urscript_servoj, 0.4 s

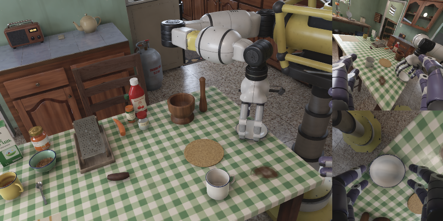R joints 96 28 -88 125 -85 91 -113, 470 -90 45, 2 1 -100, 86 50 2, 143, tips 29 -84 235, 29 84 235, -29 84 235, -29 -84 235. L joints 28 39 7 123 -77 76 -95, 618 266 297, 33 -92 -20, -87 -38 33, 202, tips 29 117 235, 29 -117 234, -29 -117 234, -29 117 234. Torso joints 470. Camera 1315 458 823, -48 -67 -57, -77 63 -10
servoj([1.6678, 0.4960, -1.5355, 2.1895, -1.4815, 1.5808, -1.9738]) # right
rq_move(74) # right
set_thumb([0.029, -0.084, 0.235]) # right
set_index([0.029, 0.084, 0.235]) # right
set_middle([-0.029, 0.084, 0.235]) # right
set_ring([-0.029, -0.084, 0.235]) # right
servoj([0.4820, 0.6729, 0.1231, 2.1459, -1.3390, 1.3211, -1.6594]) # left
rq_move(0) # left
set_thumb([0.029, 0.117, 0.235]) # left
set_index([0.029, -0.117, 0.234]) # left
set_middle([-0.029, -0.117, 0.234]) # left
set_ring([-0.029, 0.117, 0.234]) # left
set_torso([0.470])

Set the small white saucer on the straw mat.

servoj([1.6346, 0.4888, -1.5625, 2.1740, -1.5103, 1.5710, -1.9771]) # right
set_index([0.029, 0.085, 0.235]) # right
set_middle([-0.029, 0.085, 0.235]) # right
set_ring([-0.029, -0.085, 0.235]) # right
servoj([0.4803, 0.6715, 0.1242, 2.1445, -1.3383, 1.3204, -1.6619]) # left
